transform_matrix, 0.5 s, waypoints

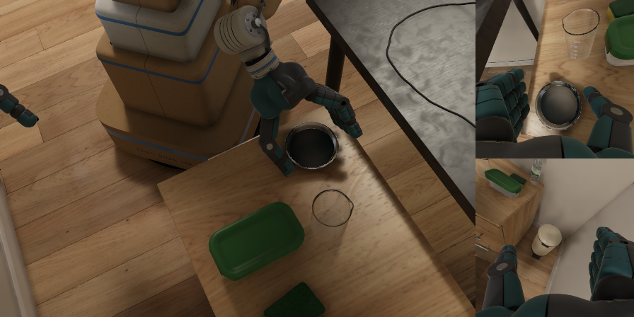R 613 -20 236, 56 62 -55, 83 -38 41, 156, tips 0 -96 181, 43 93 184, 14 93 184, -14 93 184, -43 93 184. L 365 520 58, 30 63 -71, 75 -62 -23, 119, tips 0 74 180, 43 -71 183, 14 -71 183, -14 -71 183, -43 -71 183. Camera 831 602 934, -39 -22 -89, -33 94 -9
right matrix: -0.043 0.830 0.557 0.613 0.681 -0.383 0.624 -0.020 0.731 0.406 -0.549 0.236; gripper: 0.156; thumb: 0.000 -0.096 0.181; index: 0.043 0.093 0.184; middle: 0.014 0.093 0.184; ring: -0.014 0.093 0.184; little: -0.043 0.093 0.184
left matrix: 0.591 0.749 0.301 0.365 0.465 -0.621 0.631 0.520 0.659 -0.233 -0.715 0.058; gripper: 0.119; thumb: 0.000 0.074 0.180; index: 0.043 -0.071 0.183; middle: 0.014 -0.071 0.183; ring: -0.014 -0.071 0.183; little: -0.043 -0.071 0.183

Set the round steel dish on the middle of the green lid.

right matrix: -0.044 0.830 0.557 0.613 0.681 -0.383 0.624 -0.020 0.731 0.406 -0.548 0.236
left matrix: 0.591 0.749 0.301 0.365 0.465 -0.621 0.631 0.520 0.659 -0.233 -0.715 0.038; gripper: 0.120; thumb: 0.000 0.075 0.180
